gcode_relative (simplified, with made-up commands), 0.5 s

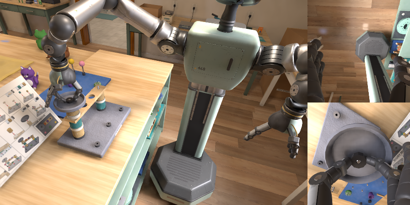R 493 -545 1100, -1 0 -100, 58 -81 -1, 22, tips 0 -21 145, 23 83 143, 0 19 146, -23 83 143. L 415 251 1092, 0 0 -100, 0 -100 0, 126, tips 0 76 145, 23 -74 147, 0 -74 147, -23 -74 147. Base. Camera 980 -34 1611, -75 -22 -63, -33 94 7

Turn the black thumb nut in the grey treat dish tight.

T1 G91 G1 X-0.1 Y-0.1 Z-0.3 A0.1 B0.1 C-1.9 S7.7
T1 M100 (thumb) 0.0 -1.1 0.2
T1 M100 (middle) 0.0 2.1 1.0
